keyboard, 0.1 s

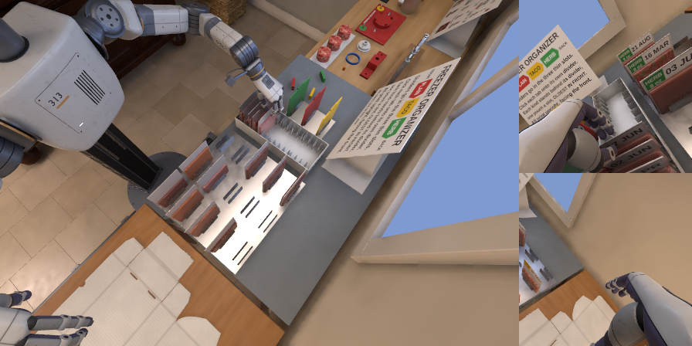R -331 441 -75, 0 100 0, 93 0 -37, 96, tips 15 -12 123, 21 106 124, 4 106 125, -13 107 122, -28 104 102. L 44 753 532, 7 100 -7, -81 9 58, 15, tips 15 -32 125, 24 -62 126, 7 -62 125, -10 -41 65, -22 -40 59. Base. Camera 906, 1 94 35, 100 -1 0

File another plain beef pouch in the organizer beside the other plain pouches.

L> r3 ring 0 1 0 little 0 0 1
